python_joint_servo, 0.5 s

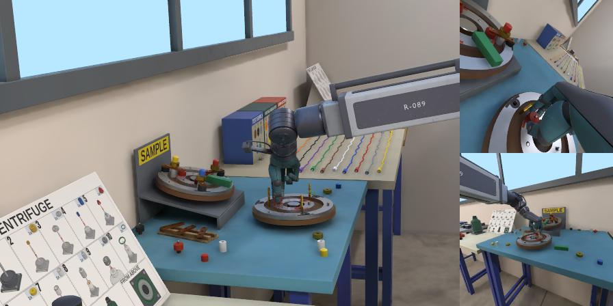R joints -2 79 20 -38 -76 91, 579 -87 910, 2 0 -100, 18 -98 0, 15, tips 15 33 122, 24 62 123, 6 63 123, -8 28 64, -17 31 57. Torso joints 701. Base. Camera 249 1480 1369, 27 -94 -21, -96 -27 -4
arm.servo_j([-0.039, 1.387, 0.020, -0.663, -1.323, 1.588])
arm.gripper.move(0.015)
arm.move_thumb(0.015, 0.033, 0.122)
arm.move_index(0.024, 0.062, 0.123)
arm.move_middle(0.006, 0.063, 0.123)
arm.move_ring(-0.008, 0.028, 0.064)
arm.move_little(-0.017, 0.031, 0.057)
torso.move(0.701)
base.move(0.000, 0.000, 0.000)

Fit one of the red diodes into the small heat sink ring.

arm.servo_j([-0.039, 1.365, 0.023, -0.665, -1.307, 1.601])
arm.gripper.move(0.000)
arm.move_thumb(0.016, 0.049, 0.116)
arm.move_index(0.022, 0.053, 0.121)
arm.move_middle(0.006, 0.054, 0.120)
arm.move_ring(-0.008, 0.028, 0.063)
arm.move_little(-0.016, 0.031, 0.058)
